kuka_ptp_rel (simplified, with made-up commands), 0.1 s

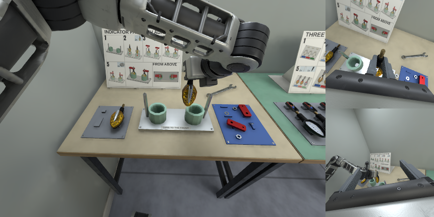R joints 37 56 38 121 -74 85 5, 347 -313 453, 73 68 -7, 68 -73 -5, 110. L joints 117 -4 -109 91 73 -90 -69, 503 -29 209, 69 29 -66, 33 -94 -6, 17. Torso joints 346. Base. Head 8 44. Camera 121 12 422, 71 10 -70, 14 -99 0

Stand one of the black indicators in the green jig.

L: PTP_REL {A1 -0.14, A2 -2.98, A3 -1.03, A4 -1.20, A5 -1.87, A6 -1.42, A7 2.83}
L: GRIP(0.0)
